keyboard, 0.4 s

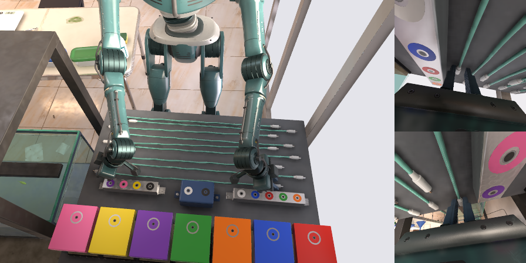R -346 865 383, -57 82 4, -9 -1 -100, 13. L 256 866 333, 57 82 -5, 8 1 100, 22. Base. Camera 881, -1 85 53, 100 1 0

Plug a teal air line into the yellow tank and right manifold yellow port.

R> x13 L> x22
